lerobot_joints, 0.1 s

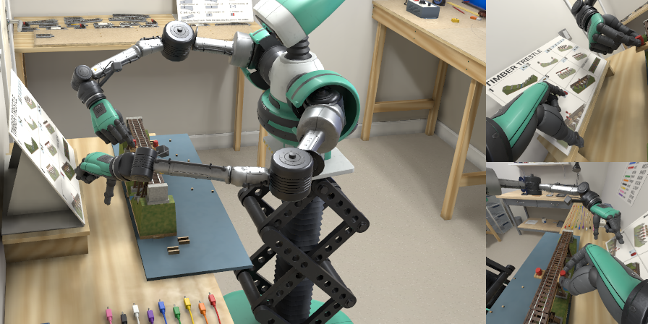R joints 108 12 -121 48 -9 84 129, 504 1 182, -59 10 -80, 11 99 4, 2, tips 16 35 124, 16 59 126, 7 44 66, -10 42 59, -21 40 54. L joints 80 58 -77 85 124 -34 -47, 626 185 159, 29 -36 -89, -57 68 -46, 67, tips 16 9 124, 15 -102 125, 6 -43 74, -10 -40 66, -22 -39 60. Torso joints 272. Base. Camera 729 1655 981, -28 -84 -46, -96 29 6
{"right_j1.pos": 107.9, "right_j2.pos": 12.5, "right_j3.pos": -121.1, "right_j4.pos": 48.4, "right_j5.pos": -9.2, "right_j6.pos": 83.8, "right_j7.pos": 128.7, "right_grip.pos": 2, "right_thumb_x.pos": 15.7, "right_thumb_y.pos": 34.5, "right_thumb_z.pos": 124.2, "right_index_x.pos": 15.7, "right_index_y.pos": 58.7, "right_index_z.pos": 125.8, "right_middle_x.pos": 6.7, "right_middle_y.pos": 44.0, "right_middle_z.pos": 66.3, "right_ring_x.pos": -9.8, "right_ring_y.pos": 41.7, "right_ring_z.pos": 59.3, "right_little_x.pos": -21.1, "right_little_y.pos": 40.4, "right_little_z.pos": 53.7, "left_j1.pos": 80.1, "left_j2.pos": 57.7, "left_j3.pos": -76.6, "left_j4.pos": 84.5, "left_j5.pos": 123.7, "left_j6.pos": -34.4, "left_j7.pos": -47.3, "left_grip.pos": 70, "left_thumb_x.pos": 15.6, "left_thumb_y.pos": 8.9, "left_thumb_z.pos": 124.0, "left_index_x.pos": 15.1, "left_index_y.pos": -102.5, "left_index_z.pos": 124.8, "left_middle_x.pos": 6.1, "left_middle_y.pos": -43.5, "left_middle_z.pos": 74.3, "left_ring_x.pos": -9.9, "left_ring_y.pos": -40.0, "left_ring_z.pos": 66.2, "left_little_x.pos": -21.6, "left_little_y.pos": -39.0, "left_little_z.pos": 59.5, "t1.pos": 272.0, "forward.pos": 0.0, "left.pos": 0.0, "turn_left.pos": 0.0}

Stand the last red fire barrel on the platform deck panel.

{"right_j1.pos": 107.7, "right_j2.pos": 12.6, "right_j3.pos": -121.1, "right_j4.pos": 48.6, "right_j5.pos": -9.3, "right_j6.pos": 83.6, "right_j7.pos": 128.6, "right_grip.pos": 0, "right_thumb_x.pos": 15.4, "right_thumb_y.pos": 40.0, "right_thumb_z.pos": 123.1, "right_index_x.pos": 16.3, "right_index_y.pos": 53.4, "right_index_z.pos": 124.6, "right_middle_x.pos": 6.3, "right_middle_y.pos": 44.6, "right_middle_z.pos": 66.2, "right_ring_x.pos": -9.9, "right_ring_y.pos": 41.8, "right_ring_z.pos": 59.4, "right_little_x.pos": -21.2, "right_little_y.pos": 40.9, "right_little_z.pos": 53.2, "left_j1.pos": 80.1, "left_j2.pos": 57.7, "left_j3.pos": -76.6, "left_j4.pos": 84.5, "left_j5.pos": 123.7, "left_j6.pos": -34.4, "left_j7.pos": -47.3, "left_grip.pos": 69, "left_thumb_x.pos": 15.5, "left_thumb_y.pos": 8.9, "left_thumb_z.pos": 124.5, "left_index_x.pos": 15.1, "left_index_y.pos": -102.6, "left_index_z.pos": 125.1, "left_middle_x.pos": 6.1, "left_middle_y.pos": -43.5, "left_middle_z.pos": 73.7, "left_ring_x.pos": -9.9, "left_ring_y.pos": -39.9, "left_ring_z.pos": 66.2, "left_little_x.pos": -21.5, "left_little_y.pos": -39.0, "left_little_z.pos": 59.4, "t1.pos": 272.0, "forward.pos": 0.0, "left.pos": 0.0, "turn_left.pos": 0.0}
